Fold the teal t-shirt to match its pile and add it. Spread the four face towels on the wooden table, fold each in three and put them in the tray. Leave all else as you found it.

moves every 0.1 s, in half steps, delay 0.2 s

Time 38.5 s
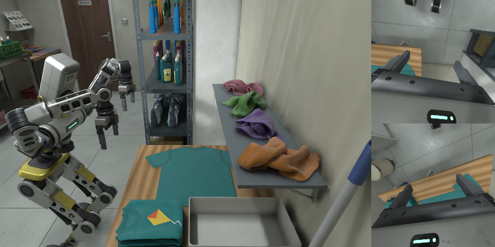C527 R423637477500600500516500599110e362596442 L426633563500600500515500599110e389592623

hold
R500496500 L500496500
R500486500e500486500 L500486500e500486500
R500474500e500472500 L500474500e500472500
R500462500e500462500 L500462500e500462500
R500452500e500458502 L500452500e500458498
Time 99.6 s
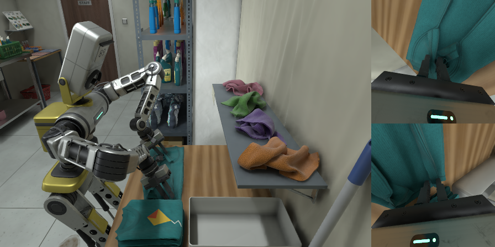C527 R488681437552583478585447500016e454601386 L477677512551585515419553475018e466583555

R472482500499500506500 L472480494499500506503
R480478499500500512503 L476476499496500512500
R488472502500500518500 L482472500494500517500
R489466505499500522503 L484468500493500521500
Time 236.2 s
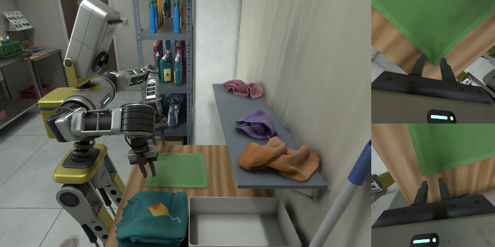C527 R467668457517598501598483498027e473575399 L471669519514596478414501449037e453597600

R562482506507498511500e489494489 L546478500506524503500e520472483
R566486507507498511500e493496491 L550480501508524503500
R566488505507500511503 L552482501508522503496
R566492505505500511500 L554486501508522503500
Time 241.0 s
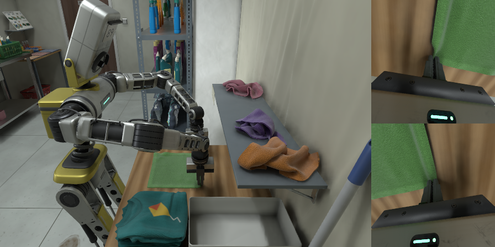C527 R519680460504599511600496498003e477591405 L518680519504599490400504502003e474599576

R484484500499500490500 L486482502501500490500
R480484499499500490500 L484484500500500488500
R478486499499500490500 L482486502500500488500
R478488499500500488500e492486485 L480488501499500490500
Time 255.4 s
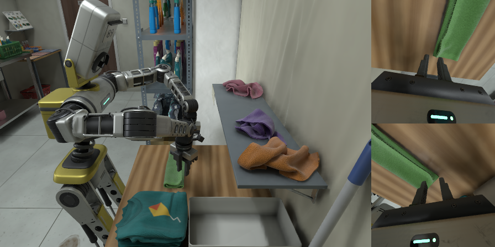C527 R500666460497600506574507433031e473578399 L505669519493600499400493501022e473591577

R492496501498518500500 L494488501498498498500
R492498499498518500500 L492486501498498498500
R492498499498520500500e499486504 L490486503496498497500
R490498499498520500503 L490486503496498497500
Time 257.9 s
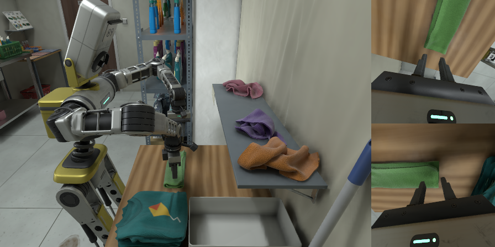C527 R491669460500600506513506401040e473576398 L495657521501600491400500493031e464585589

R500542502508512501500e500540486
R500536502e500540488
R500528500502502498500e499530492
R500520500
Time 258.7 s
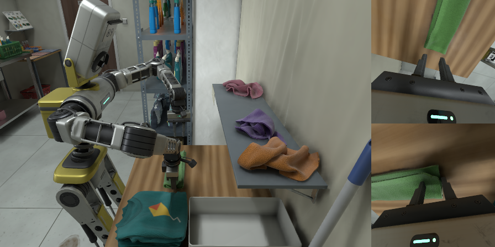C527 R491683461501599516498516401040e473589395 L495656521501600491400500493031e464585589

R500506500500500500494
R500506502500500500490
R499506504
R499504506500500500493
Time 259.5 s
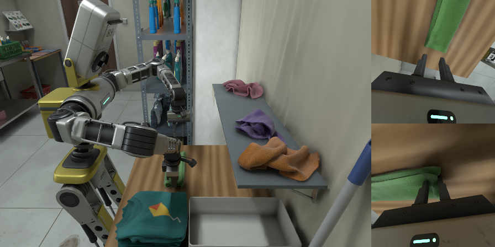C527 R491683462501599516498516401020e473589395 L495657521501600491400500493031e464585589

R499504506
R499506506500500500492
R499506508500500502492
R499506508500500502494
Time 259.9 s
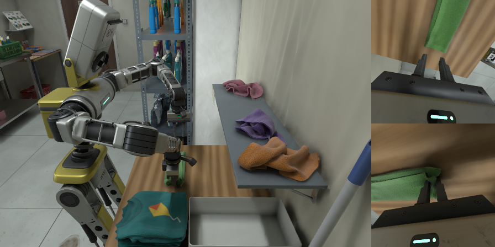C527 R491682463501599515498515401012e474589396 L495657521501600491400500493031e464585589

R499508506500498502494
R498508502500498500494
R498508502
hold
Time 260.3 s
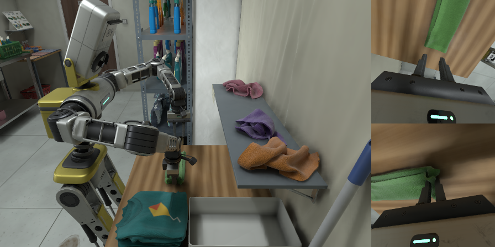C527 R491682464500599515498515401011e474589397 L495657521501600491400500493031e464585589

hold
R499498504
R499486506498500502500
R499474508496500501500
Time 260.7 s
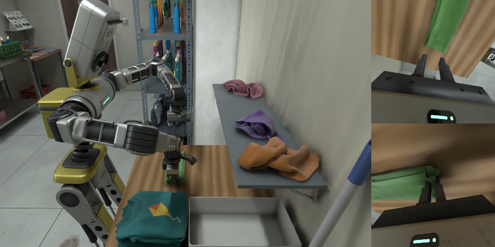C527 R491682464501599515498515401011e474589397 L495657521501600491400500493031e464585589

R501460510494500499500
R500450512494500499500 L500500500
R499444510494498501500
R499444506494498501500
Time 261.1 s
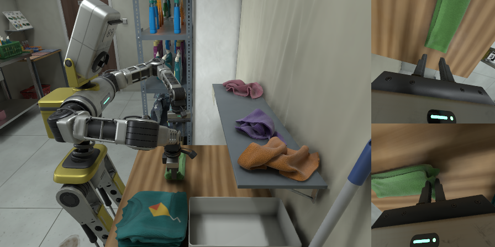C527 R491676466501599512498512401010e474585399 L495657521500600491400500493031e464585589

R499442504494496501500
R500442502494496499500
R500442500492494499500
R500442500492494501500e493462507
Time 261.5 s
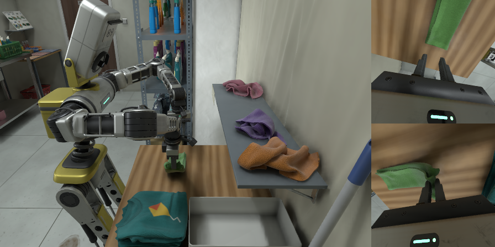C527 R491664467500600508499508400010e474578400 L495657521501600491400500493031e464585589

R500442500494494501500e491462507
R500442500494492501500
R498444500494492499500
R500444500496492499500
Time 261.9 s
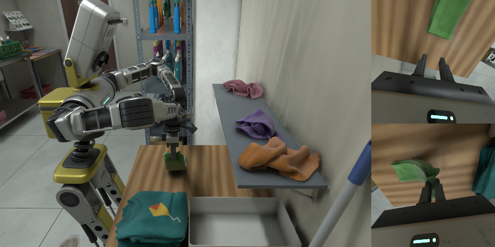C527 R491650468500600503503503400010e472570401 L495657521500600491400500493031e464585589

R500444498496490499500
R501444494498486500500
R501444490500484500500
R500444488500486502500
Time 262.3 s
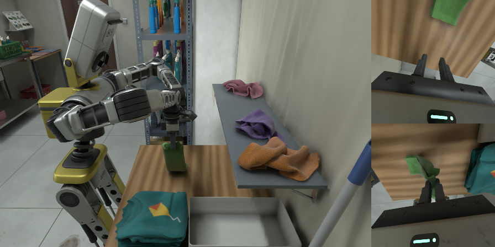C527 R491637467501600500510500401010e470565401 L495657521500600491400500493031e464585589

R500444486500486502500
R500444482500484500500
R499446480500484500500
R499450480500486500500
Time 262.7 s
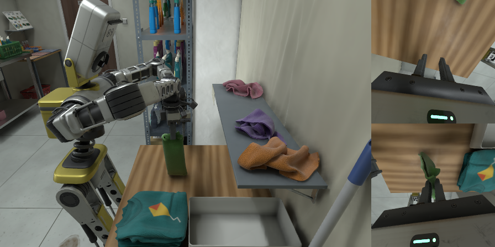C527 R491626465500600500519500402010e466561398 L495657521500600491400500493031e464585589

R501456480498488500500
R500466484498490500500
R500474488500492500500
R499486494
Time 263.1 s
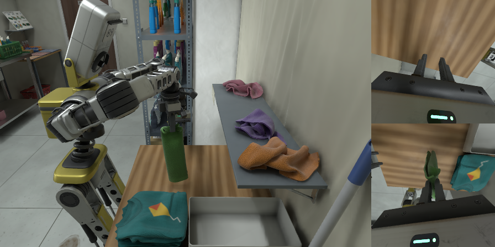C527 R491614460500600500529500404010e462558394 L495657521501600491400500493031e464585589

R500496498500496500500e496492499
hold
hold
hold
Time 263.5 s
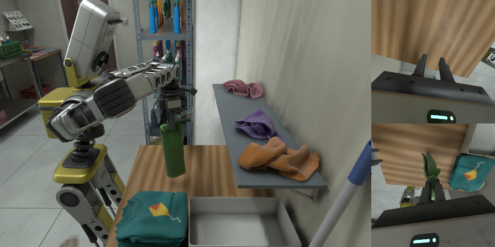C527 R491612459500600500532500405010e461557393 L495657521501600491400500493031e464585589

hold
hold
hold
hold
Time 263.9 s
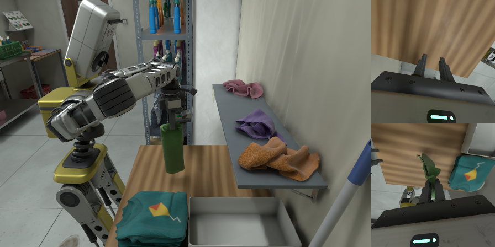C527 R491612459500600500532500405010e461556393 L495657521500600491400500493031e464585589

hold
hold
hold
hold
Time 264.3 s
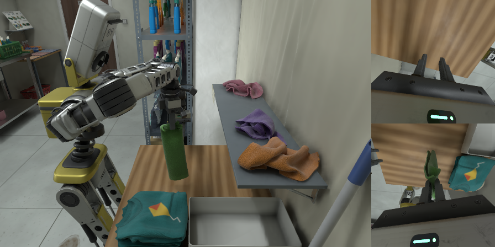C527 R491612459500600500532500405010e461556393 L495657521500600491400500493031e464585589

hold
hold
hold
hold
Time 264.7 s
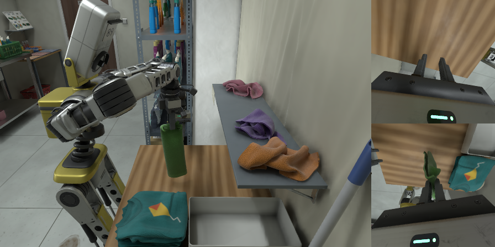C527 R491612459500600500532500405010e461556393 L495657521501600491400500493031e464585589

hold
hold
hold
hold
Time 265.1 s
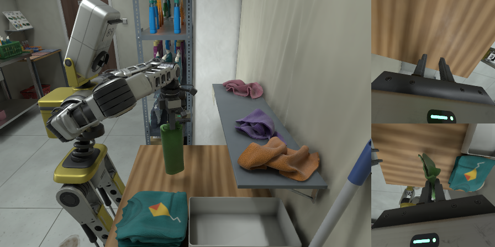C527 R491612459500600500532500405010e461556393 L495657521501600491400500493031e464585589

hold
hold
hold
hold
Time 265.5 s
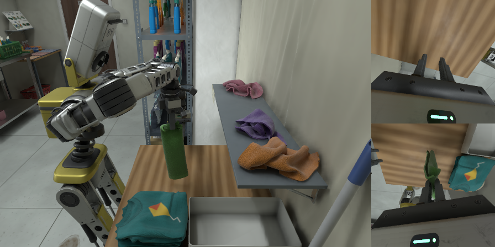C527 R491612459500600500532500405010e461556393 L495657521501600491400500493031e464585589

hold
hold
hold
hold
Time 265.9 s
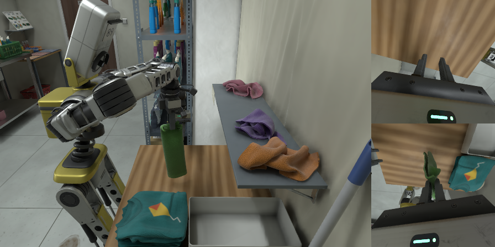C527 R491612459500600500532500405010e461556393 L495657521501600491400500493031e464585589

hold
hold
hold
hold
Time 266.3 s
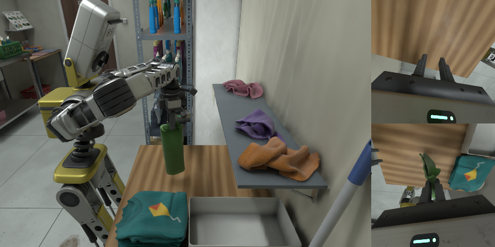C527 R491612459500600500532500405010e461556393 L495657521501600491400500493031e464585589

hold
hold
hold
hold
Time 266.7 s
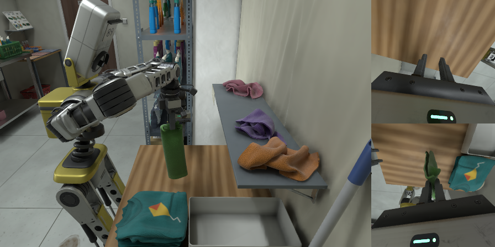C527 R491612459500600500532500405010e461556393 L495657521501600491400500493031e464585589

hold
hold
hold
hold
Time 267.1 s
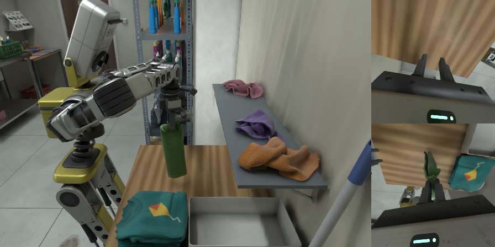C527 R491612459500600500532500405010e461556393 L495657521501600491400500493031e464585589

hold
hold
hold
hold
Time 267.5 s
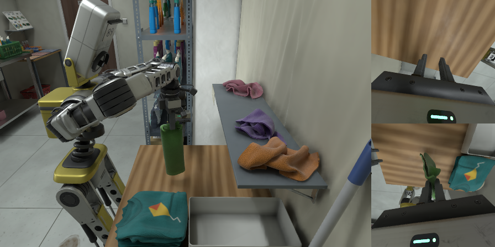C527 R491612459500600500532500405010e461556393 L495657521501600491400500493031e464585589

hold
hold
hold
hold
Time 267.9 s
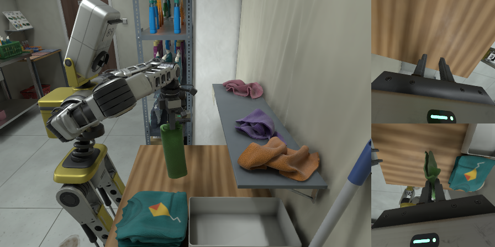C527 R491612459500600500532500405010e461556393 L495657521501600491400500493031e464585589

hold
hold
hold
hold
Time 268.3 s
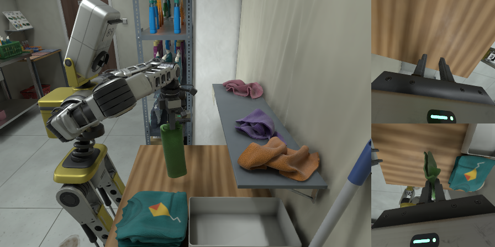C527 R491612459500600500532500405010e461556393 L495657521501600491400500493031e464585589

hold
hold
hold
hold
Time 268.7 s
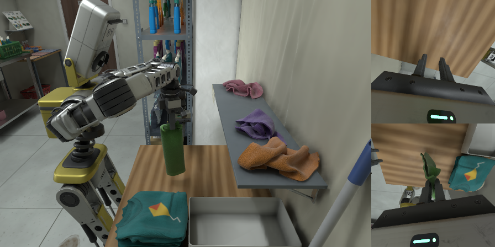C527 R491612459500600500532500405010e461556393 L495657521501600491400500493031e464585589

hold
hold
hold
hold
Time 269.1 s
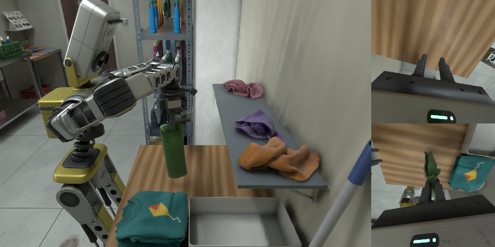C527 R491612459500600500532500405010e461556393 L495657521501600491400500493031e464585589

R501490494500494500500 L501488504498496500500
R504480488500490500500 L503474508496490499500
R505472480500486500500 L502460512494486497500
R507466477500482500500 L502452516494482497503
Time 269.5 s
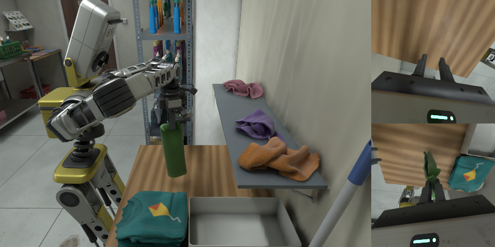C527 R491611458500600500534500406010e461556393 L496655522501600491400500491031e464584589

R508460473500480500500 L504446519494478497500
R510460469500478500500 L506442519492476499500
R510462467500478500500 L508440519492476499500
R510466467498478502500 L508440519492476497504e471482518
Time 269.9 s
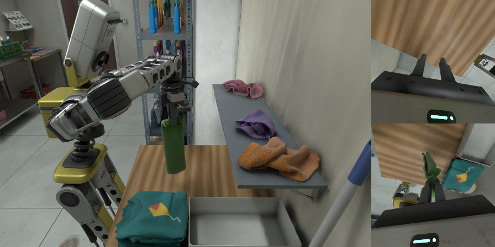C527 R492604454500600500544500410010e458556390 L496646525504599487402501479034e459582594

R510474467498476502500 L507442521492474497500e469480518
R510482467500476500500 L507444521492474497500
R513486465501478496500 L507446521492476499500
R513490465499478496500 L507446521492476497500
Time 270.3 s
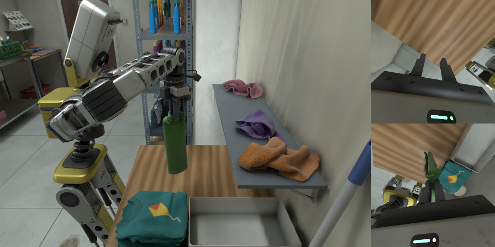C527 R495597445500600499560500420010e456556387 L498631530510598481409501458038e452578599

R515494466497478494500 L509448521493476495500
R515494466497478494500 L511448522493476493503
R515494464497478494500 L514448520493476493500
R515494464497476494500 L516446518493476491500
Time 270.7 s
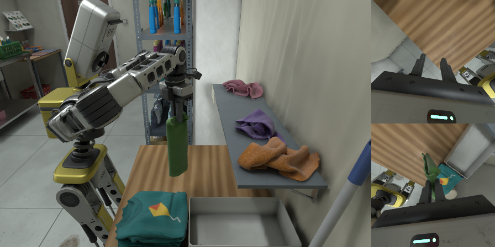C527 R498594438504600499572496430010e454558383 L500620534516596478418501442038e447576602

R515494464497476494500 L518446518493476489500
R515496464497478494500e486504484 L520444519493478489500
R515496462497478494500 L522446519493478491500
R517494462497478494500 L524448517493476491500
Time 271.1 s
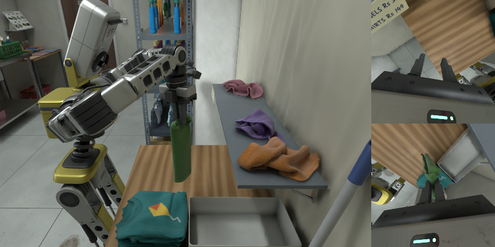C527 R501593430509600498582492443010e452560379 L503608539527593477430503428041e443575604

R517496462497478494500 L528448518493476491500
R515498462497478494500 L528450518493476491500e497482496
R515498462497478496500 L530454518493476489500e497482496
R515496462497478496500 L532458518493478489500
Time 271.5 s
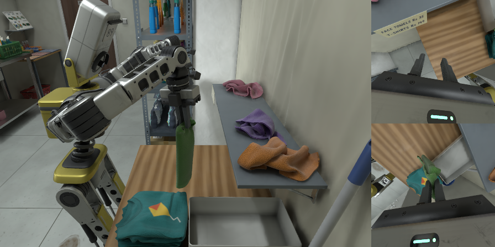C527 R504592421514599498589486457009e449562375 L509596542537590477444502417041e441573604

R517498462497476494500 L536462521493478489500
R517498460497476494500 L537466523493476489500
R515498460497478492500 L537470523493476491500
R515500460497480492500 L539476523493476491500
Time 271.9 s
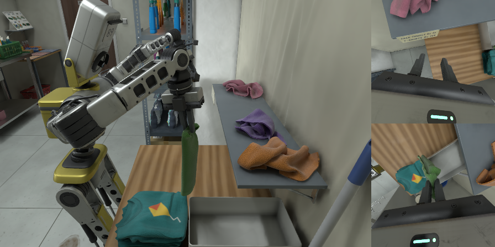C527 R508592413518598498594482473009e446565372 L516587547548585480460502409041e441570603

R518504458495480489500 L547482524496478487500
R518506456494482487500 L557486528498480486500
R518508458496484487500 L563488526498480488500
R515508462496486487500 L563490526498482488500
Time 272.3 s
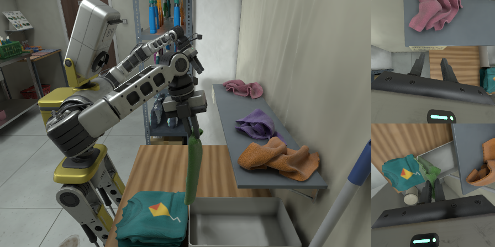C527 R511592404526597499596474487009e443568368 L526582552558580486476500403041e443569601

R512508469495488489500 L554494521497486490500e514492488
R509506479497490494500 L540498515499490492500
R506502489 L521498509
L508500503500498498500
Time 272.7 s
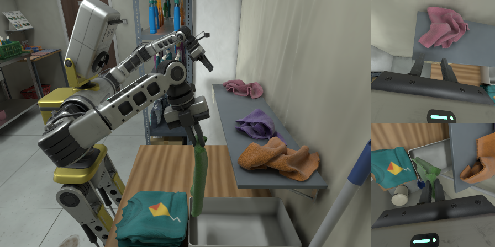C527 R514594396533594499594466497009e439572365 L538580557565575492488500401041e447567599

R500500500
hold
hold
hold
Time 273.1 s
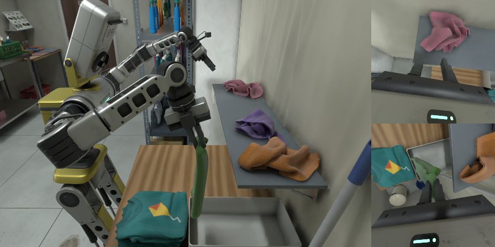C527 R515594395534594499594466498009e438572364 L540580558567574493489500401041e447567598

hold
hold
hold
hold
hold
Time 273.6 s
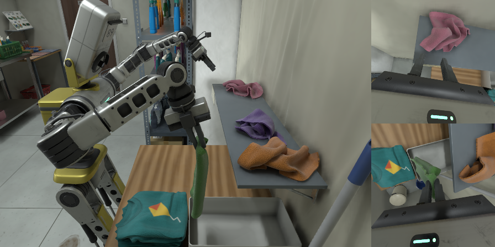C527 R515594395534594499594466498009e438572364 L540580558567574493489500401041e447567598

hold
hold
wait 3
R504506501498498498500
R508514499
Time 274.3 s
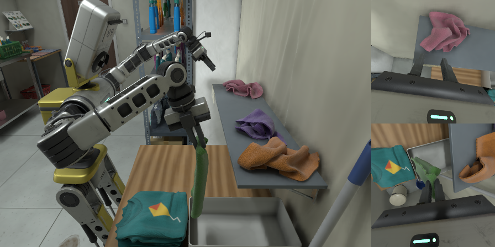C527 R515594395534594499594466498009e438572364 L540580558567574493489500401041e447567598

R512522500501500496500e496502497
R514528500501500496500
R510530501501498494500
R506536501501498494500
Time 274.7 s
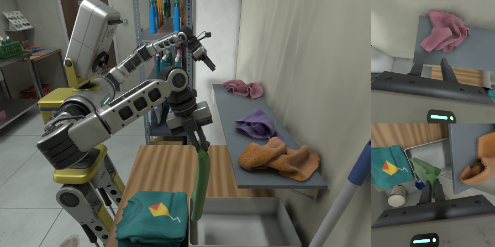C527 R517598395536593499593464498009e438573364 L540580558567574493489500401041e447567598

R504538499499500494500
R502538498499500494500
R502538500499498494500
R500538500501500494500
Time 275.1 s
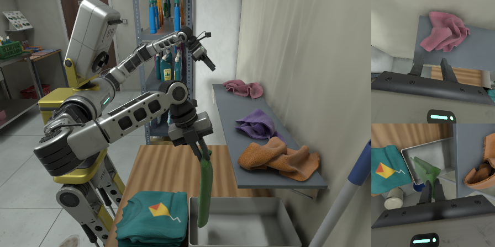C527 R518606395539592499592461498009e437576362 L540580558567574493489500401041e447567598

R500538500501500492500
R500538500501500492500
R502538500501500494500
R502538500499500494500
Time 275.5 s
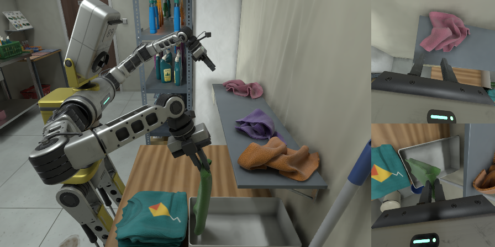C527 R518614395544590499590456498009e434580360 L540580558567574493489500401041e447567598

R502538500499500492500
R504536501499500490500
R510536499499500490500
R516534500499498490500
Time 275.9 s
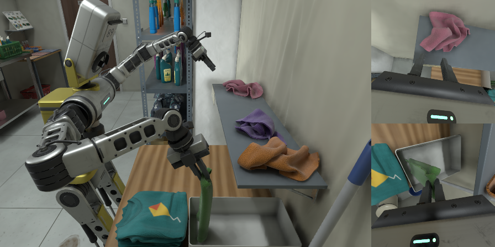C527 R519623395548588499588452498009e432583359 L540580558567574493489500401041e447567598

R522534499502500488500
R524534499502500488500
R524532499499500490500
R522530499499500490500e508500503
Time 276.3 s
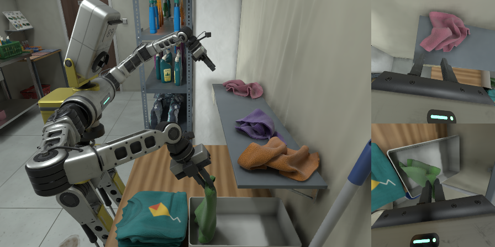C527 R523630395555584499584445498009e431586358 L540580558567574493489500401041e447567598

R522530499499500492500
R524528499499500492500
R526530499501500492500
R526528499501500492500
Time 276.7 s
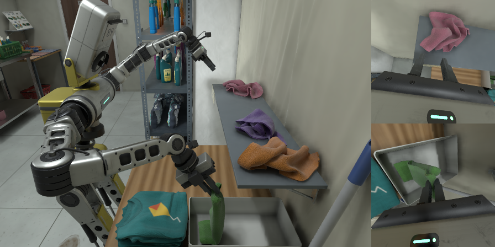C527 R527636395559581498581441499009e433587359 L540580558567574493489500401041e447567598

R526528499499500492500
R528526500499500492500
R528524500501500494500
R526520499501500494500
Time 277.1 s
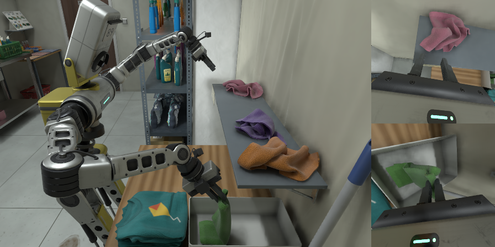C527 R533643395564577498577436499009e436589360 L540580558567574493489500401041e447567598

R520516501
R514512500499500496500
R508506499
R502502500500500498500
